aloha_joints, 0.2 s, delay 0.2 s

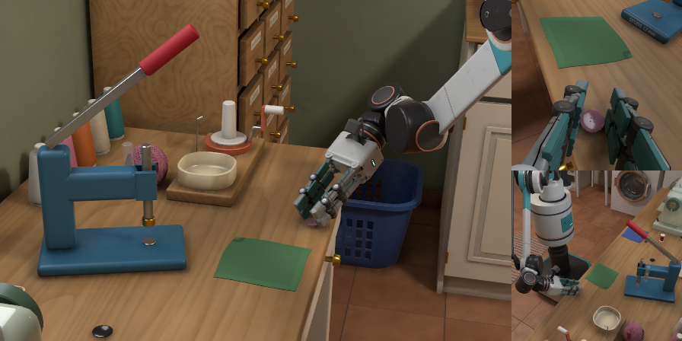R joints 58 75 136 53 111 75, 553 -482 32, 45 70 -56, 84 -55 0, 29. Torso joints 95. Camera 370 885 733, 19 -89 -42, -98 -22 2
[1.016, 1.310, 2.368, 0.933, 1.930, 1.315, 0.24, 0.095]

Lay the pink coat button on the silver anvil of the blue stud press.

[0.987, 1.205, 2.399, 0.953, 1.830, 1.386, 0.21, 0.096]
